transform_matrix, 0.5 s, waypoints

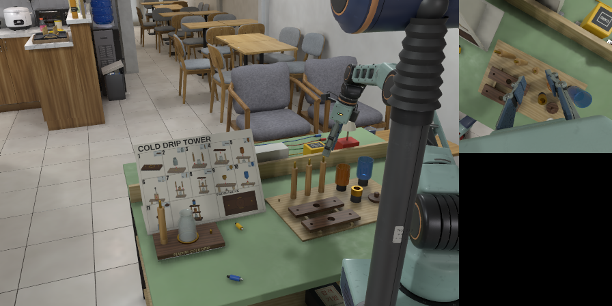R 723 93 195, 10 23 -97, 91 -41 0, 52. Base. Camera -659 359 805, 91 6 -41, 6 -100 -2
matrix: 0.397 0.912 0.100 0.723 0.883 -0.409 0.229 0.093 0.250 -0.002 -0.968 0.195; gripper: 0.052
base: 0.000 0.000 0.000

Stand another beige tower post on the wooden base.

matrix: 0.397 0.912 0.102 0.731 0.883 -0.409 0.228 0.112 0.249 -0.001 -0.968 0.109
